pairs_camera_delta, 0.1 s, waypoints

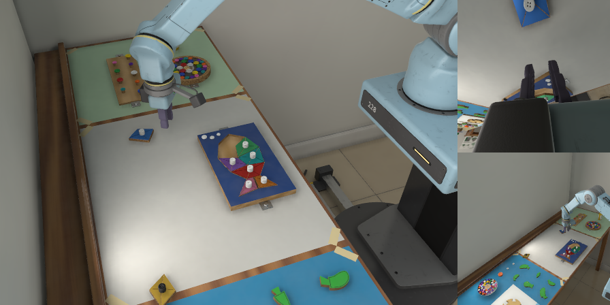R -146 -71 1023, 2 75 66, 21 -65 73, 22. Base. Camera 690, -1 -75 -67

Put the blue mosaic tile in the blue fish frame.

position x=-54 y=-3 z=+13 rotation rx=-0.3 ry=-13.8 rz=-11.9 | base forward=+0 left=-1 turn_left=+0.0
